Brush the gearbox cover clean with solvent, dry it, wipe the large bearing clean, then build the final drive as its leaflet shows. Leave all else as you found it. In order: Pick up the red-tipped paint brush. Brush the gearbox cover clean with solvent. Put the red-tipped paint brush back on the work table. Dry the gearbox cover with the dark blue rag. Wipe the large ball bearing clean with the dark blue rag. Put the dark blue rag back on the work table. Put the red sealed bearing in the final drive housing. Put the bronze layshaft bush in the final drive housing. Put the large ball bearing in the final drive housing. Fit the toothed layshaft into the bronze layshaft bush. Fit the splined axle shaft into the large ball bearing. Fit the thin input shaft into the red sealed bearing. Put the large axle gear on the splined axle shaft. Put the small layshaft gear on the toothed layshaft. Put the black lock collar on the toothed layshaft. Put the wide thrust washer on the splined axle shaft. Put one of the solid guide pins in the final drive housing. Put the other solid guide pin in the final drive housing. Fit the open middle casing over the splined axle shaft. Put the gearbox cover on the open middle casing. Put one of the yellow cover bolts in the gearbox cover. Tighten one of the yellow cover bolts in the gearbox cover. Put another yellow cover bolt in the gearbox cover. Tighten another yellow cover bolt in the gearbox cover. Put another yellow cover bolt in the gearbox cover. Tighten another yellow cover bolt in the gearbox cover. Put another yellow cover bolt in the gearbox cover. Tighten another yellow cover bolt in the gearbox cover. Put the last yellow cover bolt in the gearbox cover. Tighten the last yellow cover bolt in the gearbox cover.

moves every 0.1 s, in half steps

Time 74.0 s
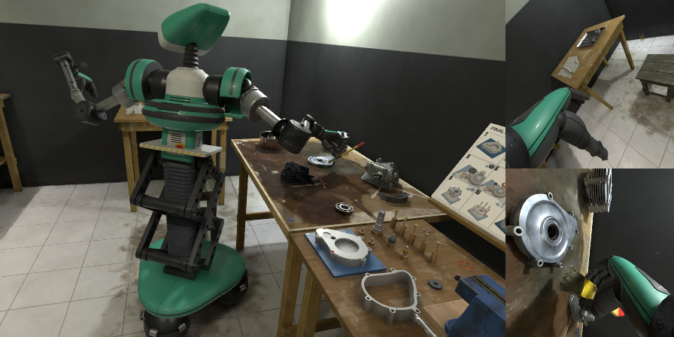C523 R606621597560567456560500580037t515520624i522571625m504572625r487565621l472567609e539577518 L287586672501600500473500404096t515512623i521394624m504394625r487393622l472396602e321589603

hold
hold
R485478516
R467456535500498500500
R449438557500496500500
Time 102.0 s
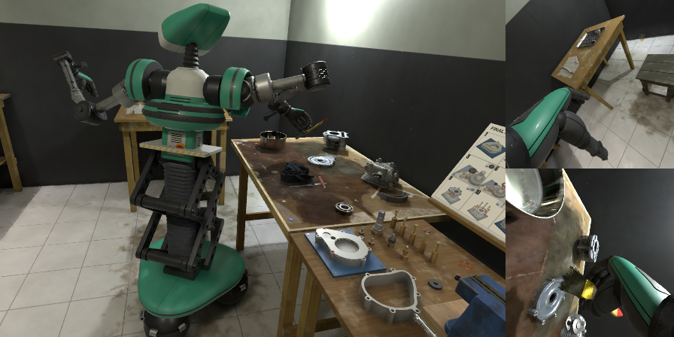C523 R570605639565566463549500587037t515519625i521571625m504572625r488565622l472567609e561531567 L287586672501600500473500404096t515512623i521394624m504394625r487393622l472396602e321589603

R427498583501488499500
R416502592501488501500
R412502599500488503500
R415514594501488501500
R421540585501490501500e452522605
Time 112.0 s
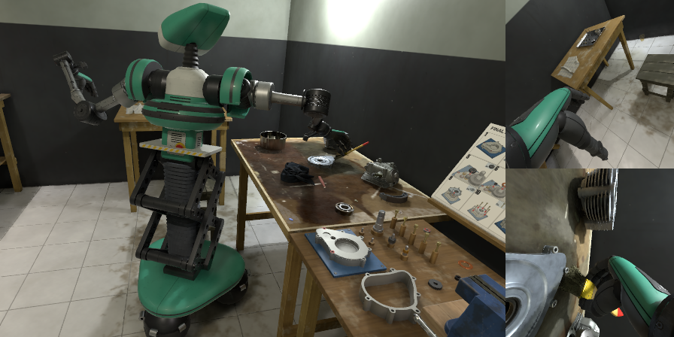C523 R623627624559567455560500580037t515520625i521571625m504572625r487565622l472567609e562554553 L287586672501600500473500404096t515512623i521394624m504394625r487393622l472396602e321588603

R516454488
R506462495
R501480499
R500494500
hold
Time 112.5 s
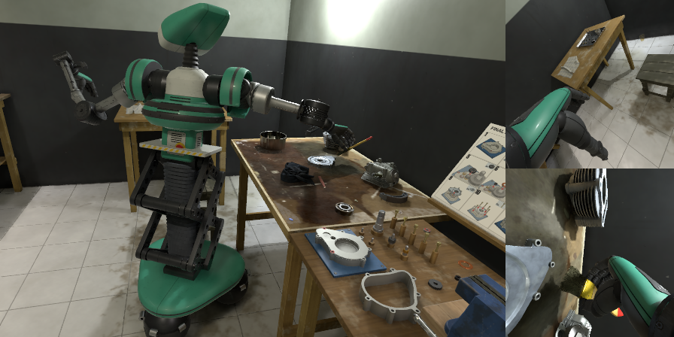C523 R624620623559567455560500580037t515520625i521571625m504572625r487565622l472567609e560562547 L287586672501600500473500404096t515512623i521394624m504394625r487393622l472396602e321588603

hold
hold
hold
Re495520494
Re490542495
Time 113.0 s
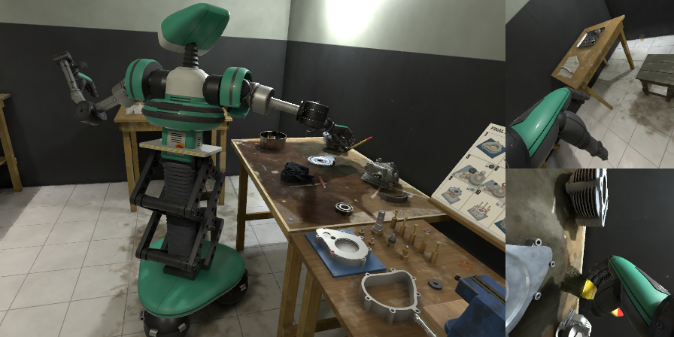C523 R624621623559567455560500580037t515520625i521571625m504572625r487565622l472567609e560564546 L287586672501600500473500404096t515512623i521394624m504394625r487393622l472396602e321588603

Re485556492
Re480564496
R501500499e476570500
Re472570501
Re469570507
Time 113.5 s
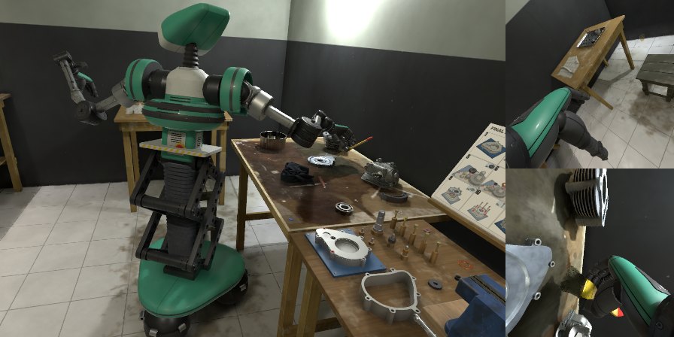C523 R624621623559567455560500580037t515520625i521571625m504572625r487565622l472567609e554580545 L287586672501600500473500404096t515512623i521394624m504394625r487393622l472396602e321588603

Re465570512
R500498500e464568517
Re462564524
Re460560528
Re459558532
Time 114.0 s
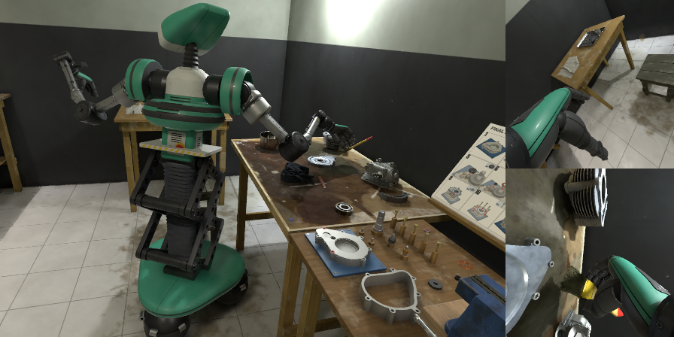C523 R624620624559567456560500580037t515520625i521571625m504572625r487565622l472567609e545598551 L287586672501600500473500404096t515512623i521394624m504394625r487393622l472396602e321588603

R497496503e464548535
R488476516501504501500e484524536
R477454534506510503500
R463438555511516506500
R451438571518524511500
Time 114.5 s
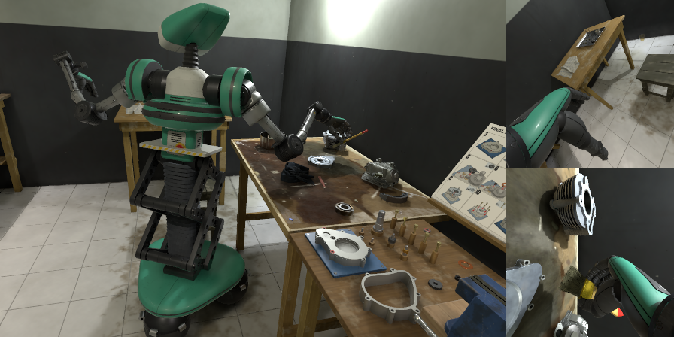C523 R618611632553572455567498575037t515520625i521571625m504572625r487565622l472567609e542603562 L287586672501600500473500404096t515512623i521394624m504394625r487393622l472396602e321588603

R445458582528534513500
R442480588535542514500
R442492588539546513500
R441494586540548512500
R441496586540548512500
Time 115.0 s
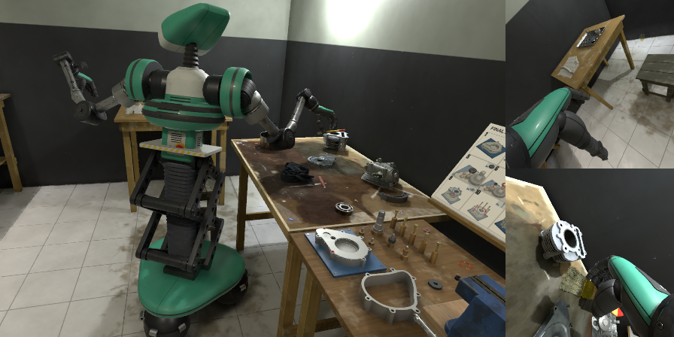C523 R602607655527590466591488540037t515520625i521571625m504572625r487565622l472567609e537603589 L287586672501600500473500404096t515512623i521394624m504394625r487393622l472396602e321588603

R442496585540548515500
R441496584540548515500
R441502584539546513500t504540486r501496499
R442514579536542510500
R448536571531536510500
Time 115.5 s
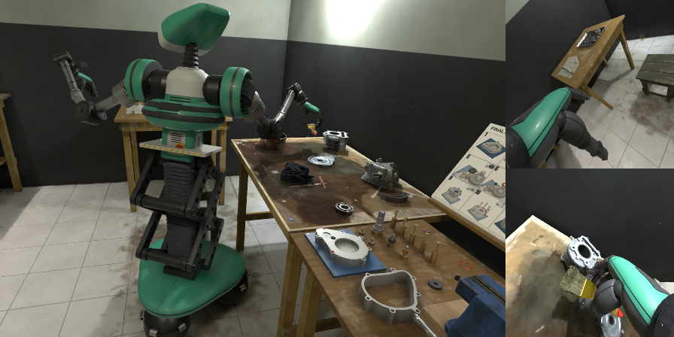C523 R586609678508599493600492496037t515519625i521571625m504571625r488565622l472567609e525598611 L287586672501600500473500404096t515512623i521394624m504394625r487393622l472396602e321588603

R461570555520522507500e469502520
R473596541510510502500e482512501
R482602527e489516491
R485592519e499512490
R489570512501500501500e503506492
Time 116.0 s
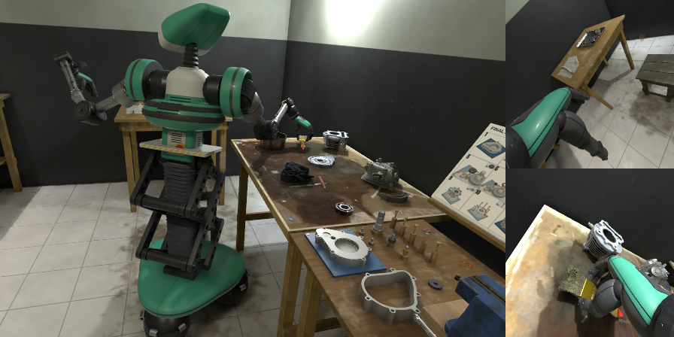C523 R580633687505600499599494488037t515519625i521571625m504571625r488565622l472567609e520600613 L287586672501600500473500404096t515512623i521394624m504394625r487393622l472396602e321588603

R495546507
R497522503
hold
R500500500
hold
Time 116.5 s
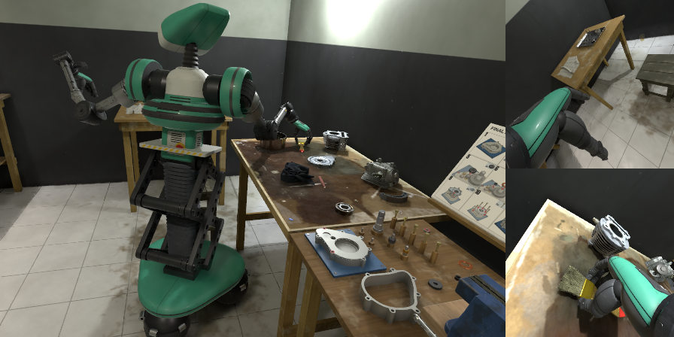C523 R579637688505600499599495488037t515519625i521571625m504571625r488565621l472567609e520600612 L287586672501600500473500404096t515512623i521394624m504394625r487393622l472396602e321588603

R500502500
R500506500
R500510500
R500510500
R500510500
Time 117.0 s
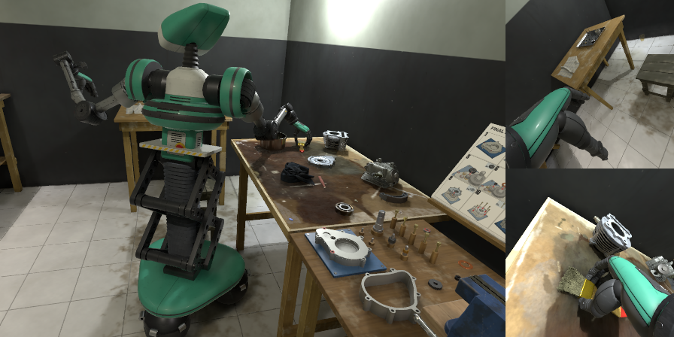C523 R579639688505600499599495488037t515519625i521571625m504571625r488565621l472567609e520600612 L287586672501600500473500404096t515512623i521394624m504394625r487393622l472396602e321588603

R500512500
R500498500
Rt502540485m500487495r501497500
hold
hold
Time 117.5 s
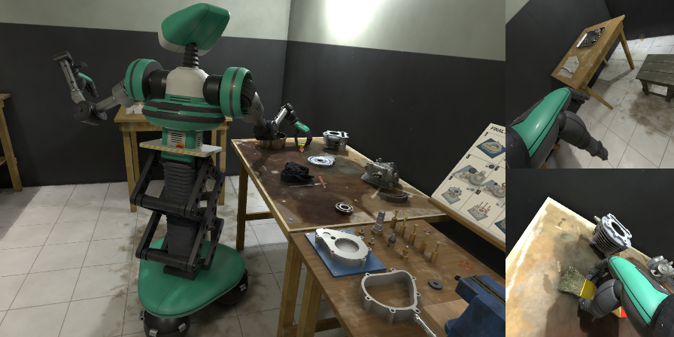C523 R579639688505600499599495488037t515519625i521571625m504571625r488565621l472567609e520600612 L287586672501600500473500404096t515512623i521394624m504394625r487393622l472396602e321588603

hold
R500500500
Rt501527493i500485496m500491497r500498500
Rt500507499i500496499m500498499r500499500
Rt500499500i500501500m500501500r500501500l500501500
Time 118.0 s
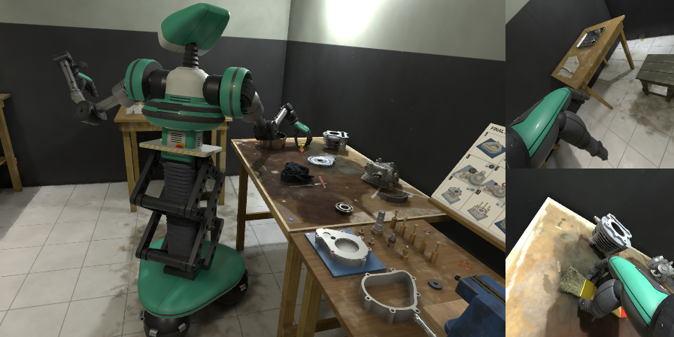C523 R579639688505600499599495488039t515518625i521572625m504572625r487565621l472568609e520600612 L287586672501600500473500404096t515512623i521394624m504394625r487393622l472396602e321588603

Rt500499500i500501500m500501500r500502500l500502500
Rt500499500i500502500m500502500r500503500l500503500
Rt500499500i500502500m500502500r500504500l500503500
Rt500494499i500507500m500506500r500511500l500509500
Rt500492499i500510500m500509500r500513500l500514500
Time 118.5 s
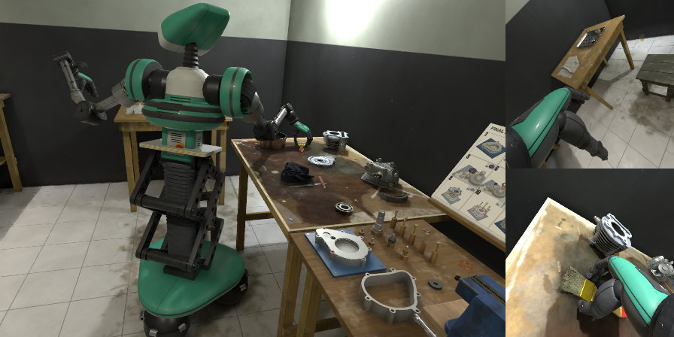C523 R579639688505600499599495488049t515513624i521578625m504577625r487574621l472575610e520600612 L287586672501600500473500404096t515512623i521394624m504394625r487393622l472396602e321588603

Rt500495500i500507500m500507500r500512500
Rt500499500
Rl500502500
hold
Rt500501500
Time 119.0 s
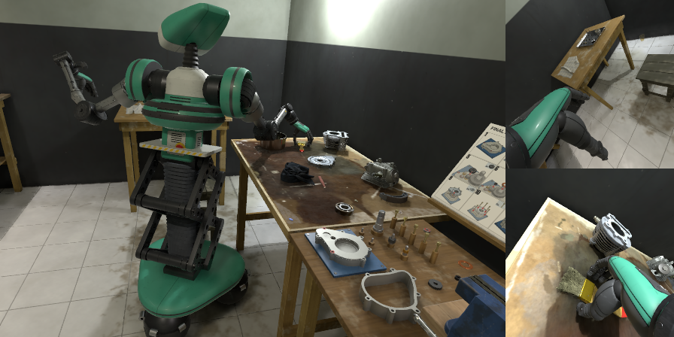C523 R579639688505600500599495488057t515511624i521582625m504583625r487583621l472585609e520600612 L287586672501600500473500404096t515512623i521394624m504394625r487393622l472396602e321588603

hold
hold
hold
Re523494490
Re543488482
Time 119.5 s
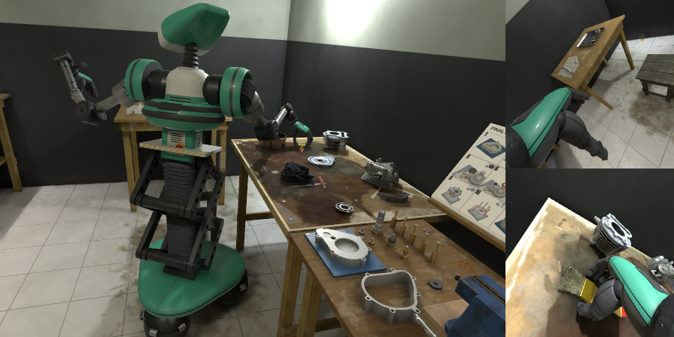C523 R579639688505600500599495488056t515511624i521583625m504583625r487583621l472585609e521600612 L287586672501600500473500404096t515512623i521394624m504394625r487393622l472396602e321588603

R501498499e550482481
Re548478484
R500498500e545474487
Re543470488
R499500501e540468491
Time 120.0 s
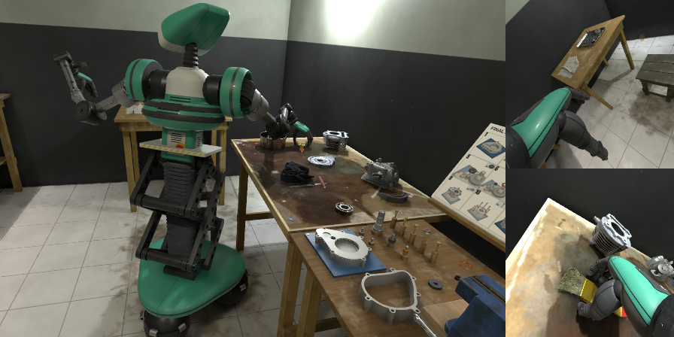C523 R579639688506600499599494487056t515511624i521583625m504583625r487583621l472585609e533594608 L287586672501600500473500404096t515512623i521394624m504394625r487393622l472396602e321588603

Re537466493
Re534464493
Re531462496
Re528460499
Re524460500
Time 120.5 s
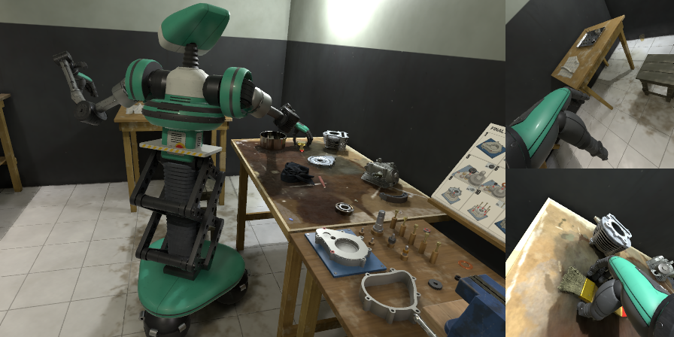C523 R579639688505600500599495487056t515511624i521583625m504583625r487583621l472585609e542585607 L287586672501600500473500404096t515512623i521394624m504394625r487393622l472396602e321588603

R500498500e523460501
Re515466502
hold
hold
R499502499
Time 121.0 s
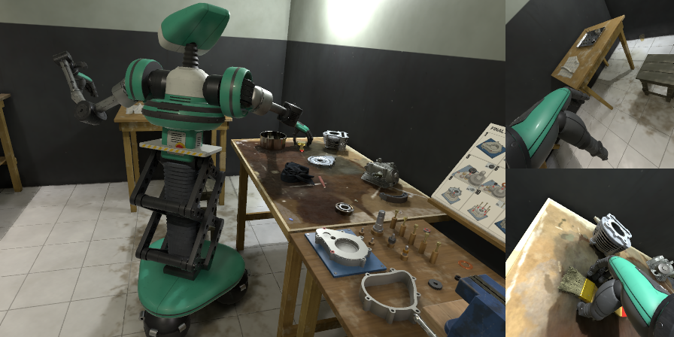C523 R579639688505600500599495487056t515511624i521583625m504583625r487583621l472585609e545578607 L287586672501600500473500404096t515512623i521394624m504394625r487393622l472396602e321588603

hold
R500498500t500499500i500501500m500501500r500501500l500501500
R500486500t500498500i500502500m500502500r500502500l500502500
R499470499
R495462480500496500500
